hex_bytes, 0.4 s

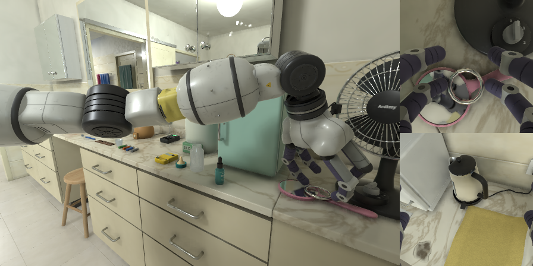R -215 -104 -545, 83 55 -8, -19 15 -97, 202, tips 29 -117 235, 29 116 235, -29 116 235, -29 -116 235. L 364 252 477, 45 87 21, 41 0 -91, 65, tips 29 45 235, 29 -45 235, -29 -45 234, -29 45 235. Camera 293, 0 22 97, 100 1 0

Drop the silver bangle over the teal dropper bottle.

7FF8027FE7FF800800000800800800800800800800800800800800800809803803800800801BFB80076F7FF80088B7FD8008818048007757FD
